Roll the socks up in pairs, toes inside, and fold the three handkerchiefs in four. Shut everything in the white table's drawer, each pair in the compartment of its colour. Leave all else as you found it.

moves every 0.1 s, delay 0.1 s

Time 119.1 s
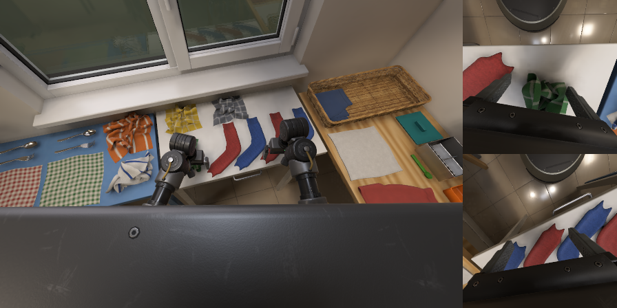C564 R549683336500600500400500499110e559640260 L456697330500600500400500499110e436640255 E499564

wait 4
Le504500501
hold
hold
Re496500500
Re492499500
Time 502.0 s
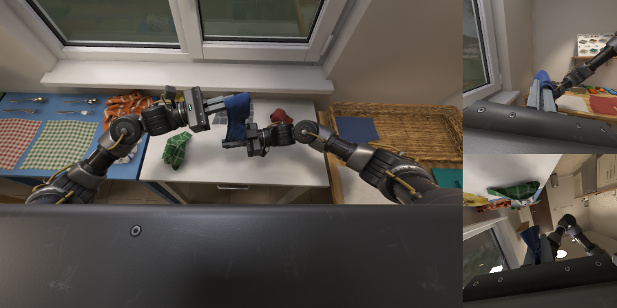C564 R490646332401510490510500401005e601615295 L501597339597482517521521404004e392622281 E500564

L504502500484503497500
L503503500484503497500
L502503500483503496500
R500500499 L501502500483503496500
L501502500483503497500
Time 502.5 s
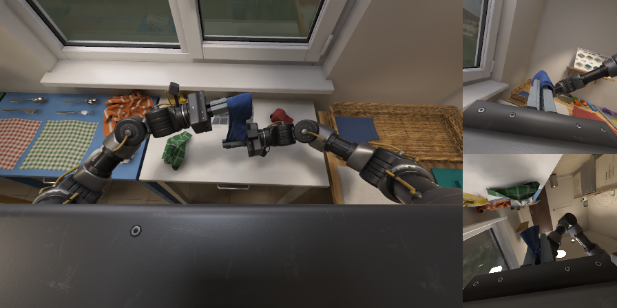C564 R490646332401510489511500401005e601615295 L502598339597481518516490402004e394624280 E500564

R500501500 L501503500483503497500
R500501500 L500503500484503497500
L500503500484503498500
L500503500484503498500
R499501499 L500502500483503497500
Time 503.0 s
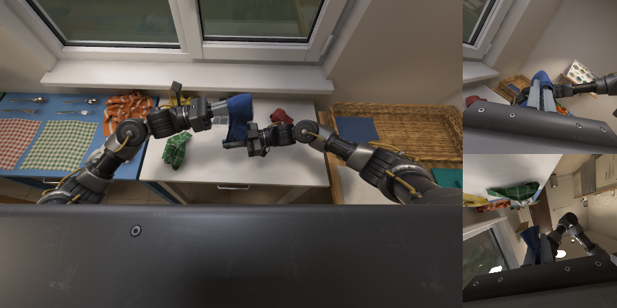C564 R490646332401510489511500401005e601615295 L503600339597482518510463408004e396626279 E500564

L500502500483503497500
R498500500 L500503499484503498500
R498500500 L500503499484503498500
L500503500483503497500
R499501499 L500503500483503497500
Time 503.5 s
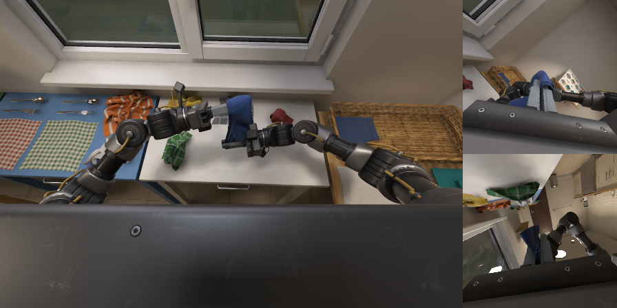C564 R489646332401510489511500401005e600615295 L503602339597483518502434425004e397626278 E500564

R498500499 L500503500483503498500
L500502500483503498500
R498500500 L500502500483503498500
L500503500484503498500
R499500500 L500503500484503497500
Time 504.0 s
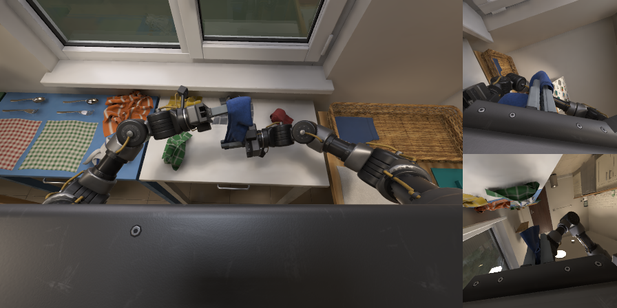C564 R489646332401510489511500401005e600615295 L503603339597484518496414449004e398627277 E500564

R499500500 L500502500483502497500
R498500499 L500502500483502498500
L500502500484502498500
R498500499 L500502500483502498500e505503497
R498500500 L500502499483502498500
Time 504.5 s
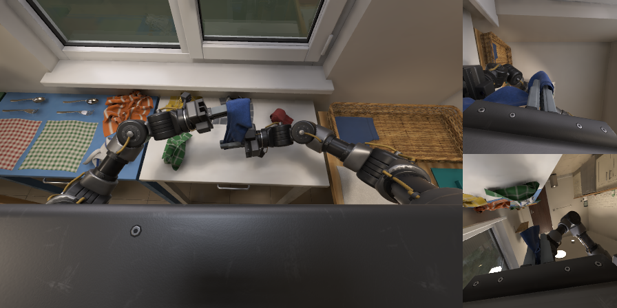C564 R488646332401510489511500401005e599616296 L502605339597486518490403478004e399628276 E500564

L499503499483502498500
R499500500 L499503500484503498500
R498500500 L499503500483503497500
R498500500 L499502501483502497500
R498501500500500501500 L499502500483502498500
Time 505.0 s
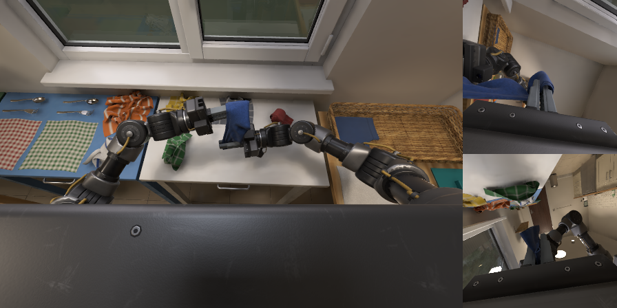C564 R487646332401510489511500401005e598616296 L502606339597487518485402510004e400629275 E500564

L499502500484502498500
R498500499 L499503500484502498500
L499503500483502498500
L500502500483502498500
R499500500 L500502500483502498500
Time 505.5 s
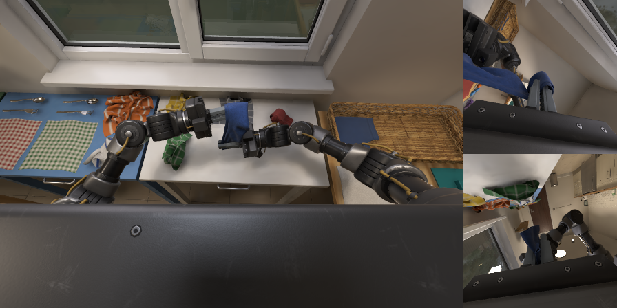C564 R486647332401509489511500401005e598616296 L501608339598489518483410540004e401630275 E500564

R498500500 L499502500483502498500
L499502500483502497500
R499500499500500501500 L500502500484502497500
R499500499 L500502499483502498500
R499499500 L500502499483501498500
